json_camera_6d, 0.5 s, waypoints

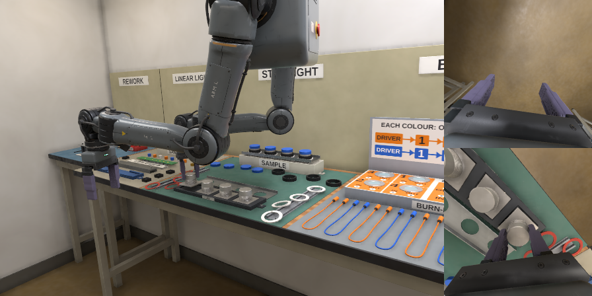R -125 107 1378, 7 98 21, -96 12 -24, 44. L -352 124 1038, 6 98 21, -35 22 -91, 94. Base. Camera 450, -6 -98 -21
{"right": {"position": [-0.125, 0.107, 1.378], "rotation": [0.255, 0.185, -0.949, -0.965, 0.118, -0.236], "gripper": 0.044}, "left": {"position": [-0.352, 0.124, 1.038], "rotation": [0.935, 0.018, -0.355, -0.350, 0.219, -0.911], "gripper": 0.094}, "base": [0.000, 0.000, 0.000]}

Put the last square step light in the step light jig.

{"right": {"position": [-0.125, 0.111, 1.380], "rotation": [0.248, 0.186, -0.951, -0.966, 0.116, -0.229], "gripper": 0.039}, "left": {"position": [-0.352, 0.124, 1.038], "rotation": [0.935, 0.018, -0.355, -0.350, 0.219, -0.911], "gripper": 0.094}, "base": [0.000, 0.000, 0.000]}
